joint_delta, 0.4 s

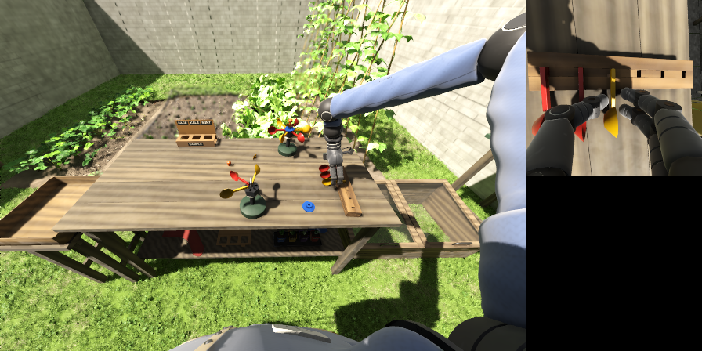R joints 113 34 -139 95 -72 18 -28, 743 -400 875, -22 -22 -95, -97 18 18, 18, tips 0 -21 177, 15 20 178, -15 19 178. Torso joints 689. Base. Camera 140 -10 1508, 71 -3 -70, -5 -100 0

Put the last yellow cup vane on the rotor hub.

R493502506498498494499499t500500500i500500500m500500500 B500500500
